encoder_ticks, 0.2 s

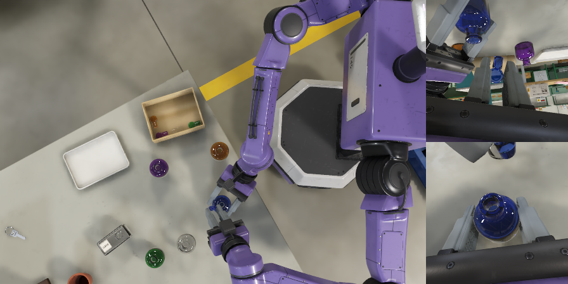R joints 95 -22 68 69 42 33 58, 452 352 24, 41 71 -57, 87 -50 0, 53. L joints 112 100 74 113 99 75 92, 469 370 119, 41 -58 -71, 91 35 24, 20. Torso joints 675. Camera 470 323 1265, 1 -12 -99, -100 -8 -1
3131,1793,2823,2834,2522,2427,2708,53,3328,3183,2890,3328,3176,2906,3098,20,675

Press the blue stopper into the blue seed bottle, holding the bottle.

3132,1793,2824,2834,2524,2428,2707,43,3289,3201,2930,3329,3196,2958,3212,0,674
